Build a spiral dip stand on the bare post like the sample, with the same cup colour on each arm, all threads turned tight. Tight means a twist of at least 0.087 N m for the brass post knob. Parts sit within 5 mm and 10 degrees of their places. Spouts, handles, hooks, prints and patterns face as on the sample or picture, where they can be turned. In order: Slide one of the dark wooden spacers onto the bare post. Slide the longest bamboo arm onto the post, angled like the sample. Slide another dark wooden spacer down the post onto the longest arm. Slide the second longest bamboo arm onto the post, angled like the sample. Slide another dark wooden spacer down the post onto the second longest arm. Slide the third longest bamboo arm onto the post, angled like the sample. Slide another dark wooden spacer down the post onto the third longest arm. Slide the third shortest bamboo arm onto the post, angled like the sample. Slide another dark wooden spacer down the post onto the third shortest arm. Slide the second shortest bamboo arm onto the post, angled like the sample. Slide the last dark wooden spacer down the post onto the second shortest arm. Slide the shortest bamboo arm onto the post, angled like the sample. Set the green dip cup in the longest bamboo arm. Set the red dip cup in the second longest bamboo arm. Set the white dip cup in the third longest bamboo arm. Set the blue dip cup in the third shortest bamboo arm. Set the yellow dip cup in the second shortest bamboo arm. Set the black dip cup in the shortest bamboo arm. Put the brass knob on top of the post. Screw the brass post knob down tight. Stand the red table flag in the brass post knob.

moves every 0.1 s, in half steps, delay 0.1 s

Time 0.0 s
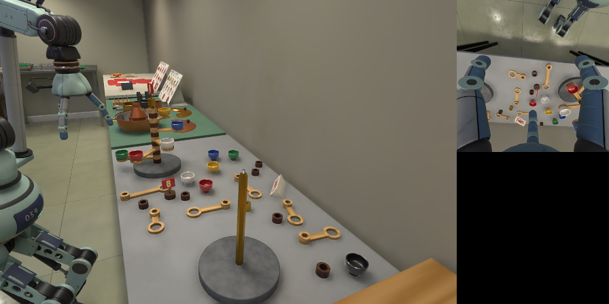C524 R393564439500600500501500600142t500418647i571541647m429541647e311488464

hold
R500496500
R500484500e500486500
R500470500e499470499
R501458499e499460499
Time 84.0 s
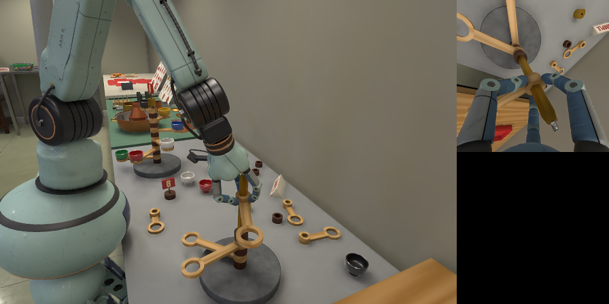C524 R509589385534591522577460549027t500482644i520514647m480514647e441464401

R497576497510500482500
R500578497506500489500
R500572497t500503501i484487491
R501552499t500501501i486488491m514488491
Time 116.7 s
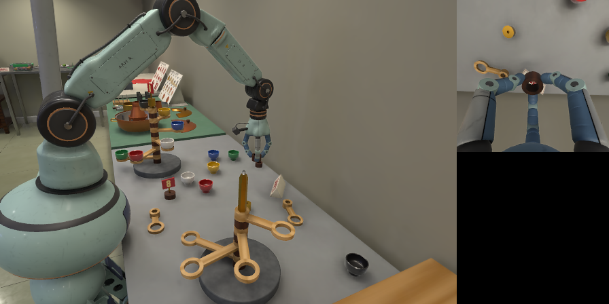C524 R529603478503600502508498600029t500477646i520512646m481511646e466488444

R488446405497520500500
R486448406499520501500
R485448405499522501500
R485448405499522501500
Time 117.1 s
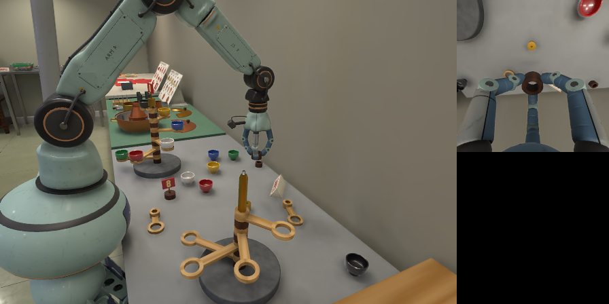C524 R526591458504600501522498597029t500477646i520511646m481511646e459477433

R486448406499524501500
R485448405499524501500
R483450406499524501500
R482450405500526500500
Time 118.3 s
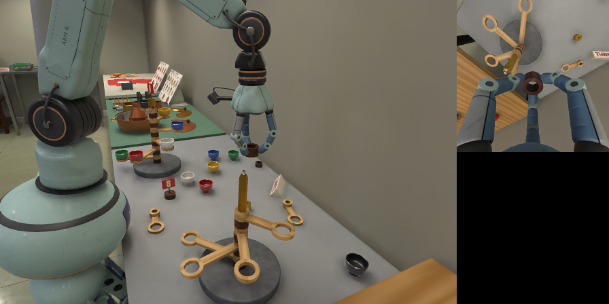C524 R514561396504600500572497569029t500477646i520511646m481511646e435461411

R494492473t500509496i490492495m509495496
R496496487500504500500t500508497i493493496m506496497
hold
Ri492494496
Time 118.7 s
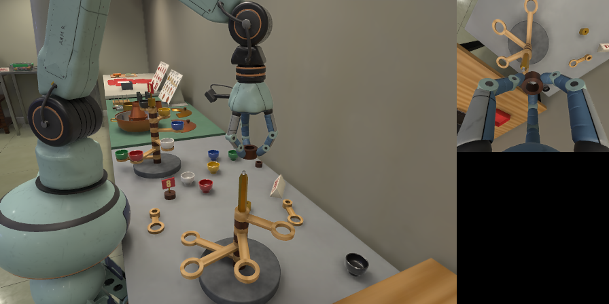C524 R513559389504600499578497563029t500477646i521511646m481511646e434461410

hold
hold
R495510491499500501500
R486520483
R485532481499500501500
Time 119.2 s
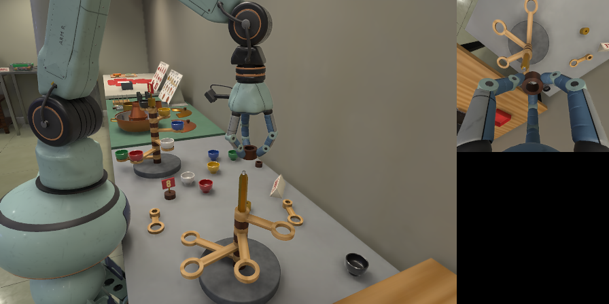C524 R512560389503600499578498563030t500477646i521511646m481511646e434461410

R488538484497500503500
R493536493
R499530499
R500528500
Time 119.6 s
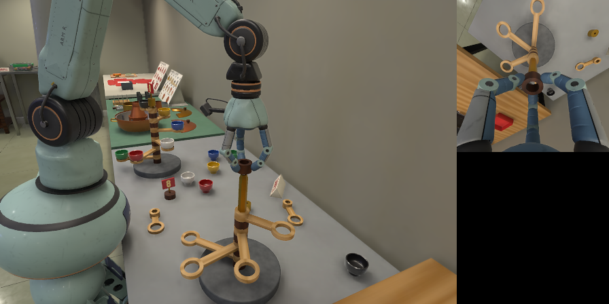C524 R510567386502600498578500563030t500477646i521511646m481511646e437462409

R500530500501500499500
R499538499510500490500
R497548497516500482500
R496548496521500475500i491493496m507495497
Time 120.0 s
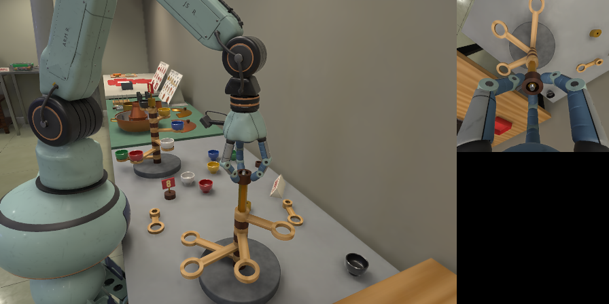C524 R510574386505600501578496563030t500477646i521511646m481511646e439463407

R495544494524498472500t500510496i490492495m508494496
R495544494525498471500t500511495i488491494m510493495
R495544494525500471500i487491493m510492495
R495544494525500474500i486490493m510491495
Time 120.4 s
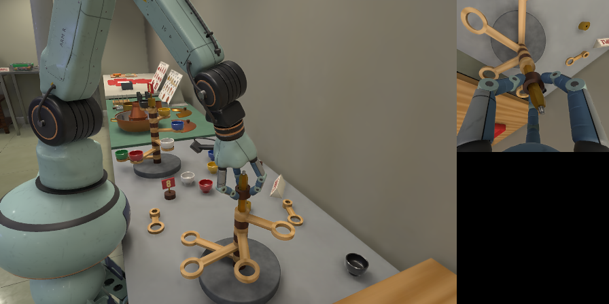C524 R509584385523596517574471561029t500478645i521512646m481512646e440463403

R495542494522500477500m510489494
R497536494515500481500t500506499
R500526497507500488500
R501514499504500493500i484489492m511486493
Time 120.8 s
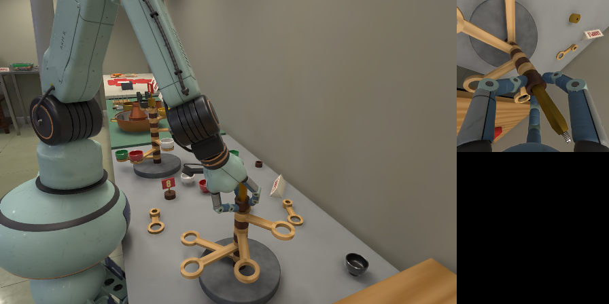C524 R509592385538587530568451555029t500482642i522514647m482515647e445466396

hold
hold
Rt500503500i484488491m511485492
R501500499500500500500
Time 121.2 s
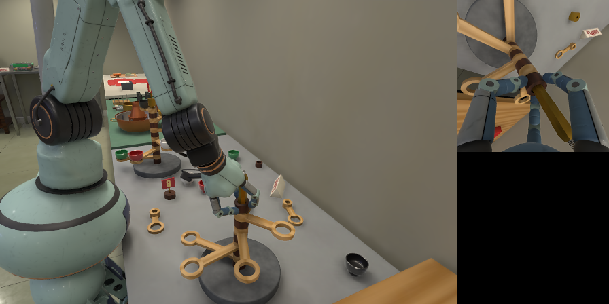C524 R508593385540586531566449554030t500483642i522515647m481516647e445467395

Rt500502501i483489491m511484492
Ri482488490
hold
R500500500500500500500
